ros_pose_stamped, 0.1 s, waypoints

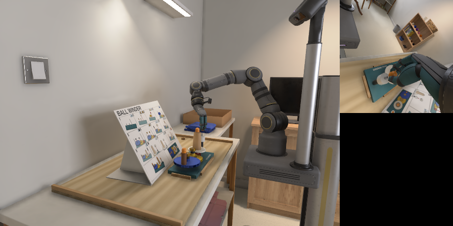R 379 185 152, 0 0 -100, -51 86 0, 9, tips 13 28 104, 21 50 105, 5 49 105. Base. Camera 68 1223 391, 42 -90 -15, -91 -42 1
pose: {position: {x: 0.3786, y: 0.1848, z: 0.1524}, orientation: {x: -0.267, y: 0.964, z: 0.000, w: 0.001}}
gripper: {position: 0.0086}
thumb: {thumb_x: 0.0133, thumb_y: 0.0284, thumb_z: 0.1043}
index: {index_x: 0.0211, index_y: 0.0503, index_z: 0.1052}
middle: {middle_x: 0.0046, middle_y: 0.0490, middle_z: 0.1048}
base: {forward: 0.0000, left: 0.0000, turn_left: 0.000}

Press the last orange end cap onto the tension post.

pose: {position: {x: 0.3781, y: 0.1850, z: 0.1508}, orientation: {x: -0.267, y: 0.964, z: 0.000, w: 0.001}}
gripper: {position: 0.0000}
thumb: {thumb_x: 0.0149, thumb_y: 0.0445, thumb_z: 0.0986}
index: {index_x: 0.0190, index_y: 0.0414, index_z: 0.1022}
middle: {middle_x: 0.0045, middle_y: 0.0420, middle_z: 0.1018}
base: {forward: 0.0000, left: -0.0007, turn_left: 0.000}
